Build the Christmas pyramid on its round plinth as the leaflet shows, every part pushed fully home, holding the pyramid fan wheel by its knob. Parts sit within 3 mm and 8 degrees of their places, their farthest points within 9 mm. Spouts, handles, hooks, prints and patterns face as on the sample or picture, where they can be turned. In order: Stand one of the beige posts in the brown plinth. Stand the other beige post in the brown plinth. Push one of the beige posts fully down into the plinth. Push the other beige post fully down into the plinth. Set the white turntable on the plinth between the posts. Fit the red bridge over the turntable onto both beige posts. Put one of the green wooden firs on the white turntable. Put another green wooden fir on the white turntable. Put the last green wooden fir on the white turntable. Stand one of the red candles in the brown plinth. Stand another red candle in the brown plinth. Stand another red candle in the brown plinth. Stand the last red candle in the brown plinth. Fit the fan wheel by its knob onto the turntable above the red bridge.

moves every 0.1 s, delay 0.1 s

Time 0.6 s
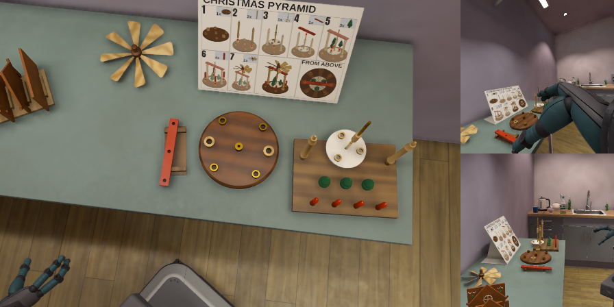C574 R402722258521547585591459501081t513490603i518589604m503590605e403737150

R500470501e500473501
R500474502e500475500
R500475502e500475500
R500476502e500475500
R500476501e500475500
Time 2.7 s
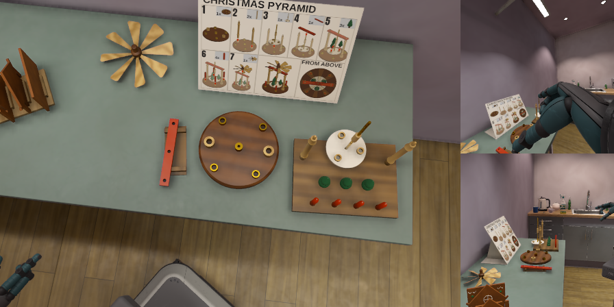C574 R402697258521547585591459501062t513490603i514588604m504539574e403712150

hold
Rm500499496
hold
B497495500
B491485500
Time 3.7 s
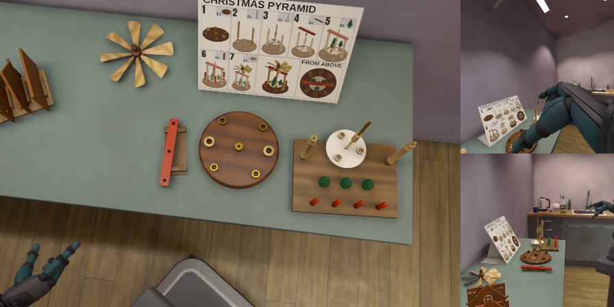C574 R429697266521548585591458500060t513489603i513588604m505537562e426712157

B466446500
B468448500
B471453500
B476461500
B482471500
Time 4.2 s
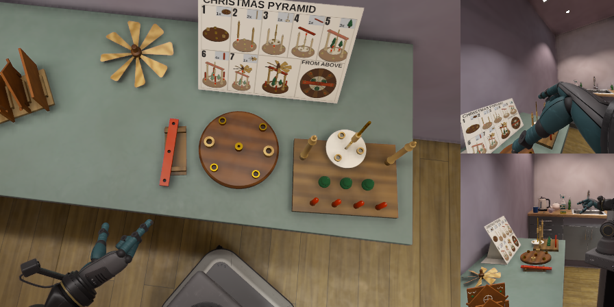C574 R457697275521548585591459500060t513489603i513588604m505537562e455712166

B489482500
B495492500
hold
hold
hold
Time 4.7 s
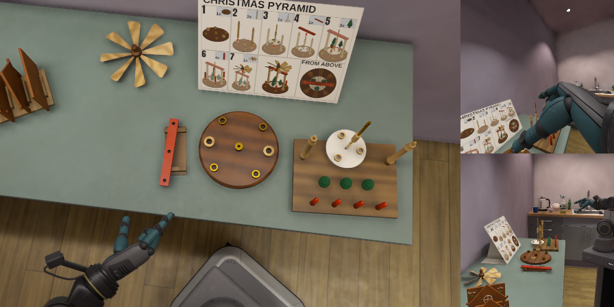C574 R460697275521547585591458500060t513489603i513588604m505537562e460712168

hold
hold
hold
R502499510499499501500t500503501i500497501e502489504
R504498521498497502500t500508501i500491501
R507496533496495504500t500511501i500488501
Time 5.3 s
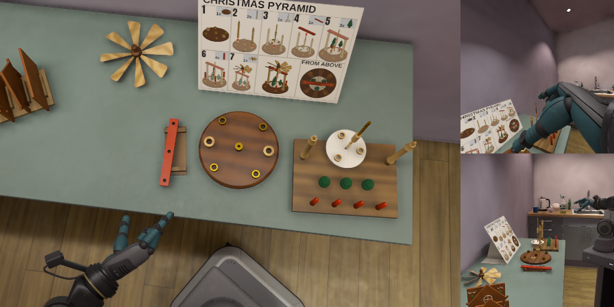C574 R460697278520548585591459502056t513492604i513584606m505537562e461709169

R509495542495493505500t500512501i500490500
R514494550494491506500t500511500
R520494555494489506500t500511500i500494499
R531493555493488507500t500510500i500491500
R540492551493488507500i500492500m500500499
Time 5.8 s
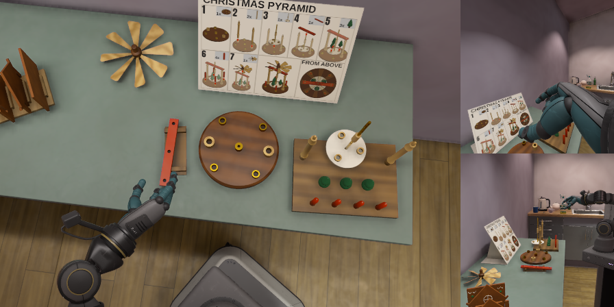C574 R466695298504557582593468517031t513509605i513570606m505537562e460695180

R549492545493489507500t500499500i500499500m501500500
R554492540494489507500t500502500i500498500
R558493535494490507500t501510499i501488498m500500499
R560493532494490506500t500500499i500498500m500500501
R561494529494491506500t499500500
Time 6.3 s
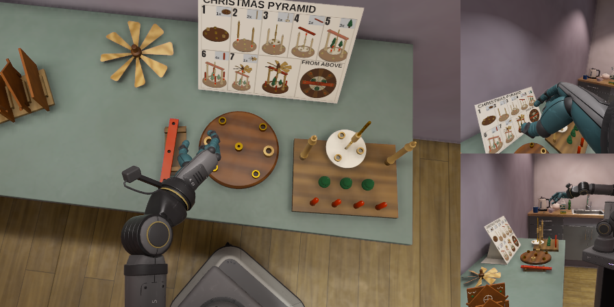C574 R488692315485565575592481535019t513517604i514559605m505537562e473680192

R562495528495492505500t499497500m500500501
R563496525496493505500
R563499523496493504500
R563503520496494504500
R564508517496494503500
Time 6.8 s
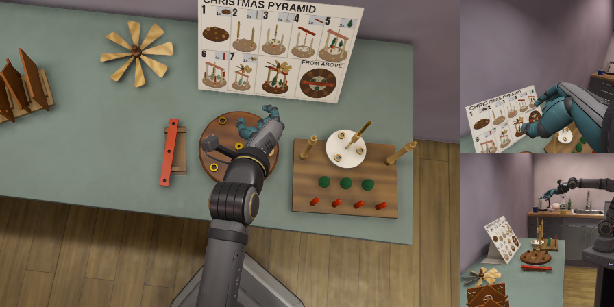C574 R517691326471569566588492547025t513514604i513565606m505537563e489672204

R563515513497495503500
R561522508497496502500
R557530502498497502500
R552537496498497502500
R545544489498497501500
